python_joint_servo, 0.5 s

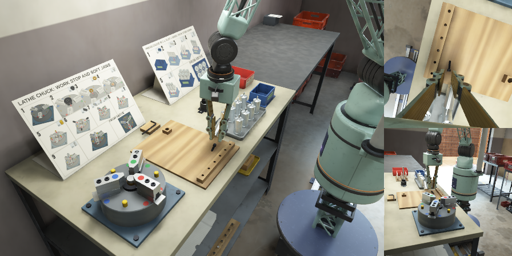R joints -39 32 127 1 21 -61, 487 377 65, -1 0 -100, 99 17 -1, 22. Torso joints 92. Base. Camera 94 1133 701, 45 -67 -58, -83 -56 1
arm.servo_j([-0.686, 0.560, 2.215, 0.015, 0.372, -1.065])
arm.gripper.move(0.022)
torso.move(0.092)
base.move(0.000, 0.000, 0.000)

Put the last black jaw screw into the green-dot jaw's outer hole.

arm.servo_j([-0.683, 0.593, 2.218, 0.013, 0.336, -1.111])
